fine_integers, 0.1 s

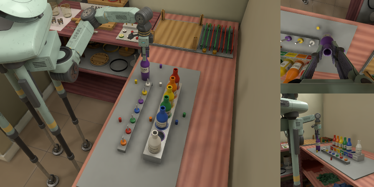R 649 115 184, 0 0 -100, 24 97 0, 24. Base. Camera 554 -883 981, 4 67 -74, 99 -10 -4
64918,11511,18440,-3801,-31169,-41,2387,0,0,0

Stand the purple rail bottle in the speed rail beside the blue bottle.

64920,11517,18893,-3802,-31169,-26,30,-13,7,1
